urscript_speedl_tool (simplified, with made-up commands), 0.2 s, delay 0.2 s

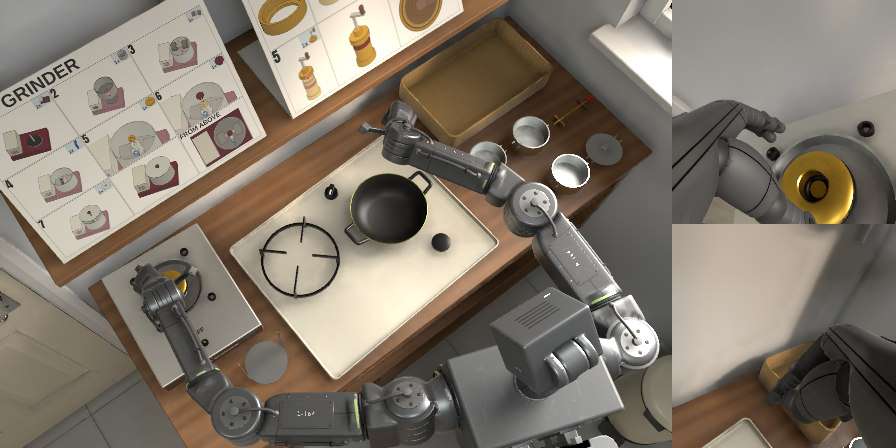R 108 1357 829, -27 92 30, 42 -17 89, 0, tips 8 45 99, 16 34 102, 5 37 56, -8 34 50, -17 34 45. L -410 1466 469, 11 98 16, 81 0 -58, 81, tips 12 11 103, 20 -90 104, 6 -90 105, -8 -34 55, -18 -32 50. Base. Camera 1629, -1 92 38, 100 1 0

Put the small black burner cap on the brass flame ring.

right: speedl(in_tool([-0.003, 0.004, 0.000, 0.00, 0.00, 0.00]), a=5)
right: rq_move(255)
right: set_thumb([0.000, 0.000, 0.000])
right: set_index([0.000, 0.000, 0.000])
right: set_middle([0.000, 0.000, 0.000])
right: set_ring([0.000, 0.000, 0.000])
right: set_little([0.000, 0.000, 0.000])
left: speedl(in_tool([0.003, 0.002, -0.005, 0.00, 0.00, 0.00]), a=5)
left: rq_move(0)
left: set_thumb([0.000, 0.000, 0.000])
left: set_index([0.000, 0.000, 0.000])
left: set_middle([0.000, 0.000, 0.000])
left: set_ring([0.000, 0.000, 0.000])
left: set_little([0.000, 0.000, 0.000])
set_base([0.063, -0.162, 0.27])
